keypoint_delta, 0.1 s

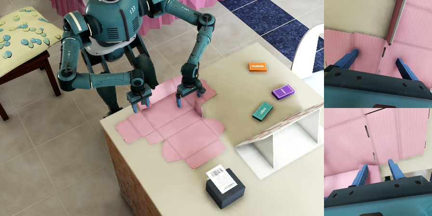R -171 1485 1193, 1 100 -1, -85 0 -53, 58. L 64 1521 1261, 0 100 -1, -84 0 -54, 109. Base. Camera 1536, -4 78 62, 100 5 0

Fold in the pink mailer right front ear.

R477500475514499481514500481 L500510501496501501505499503 B500500500
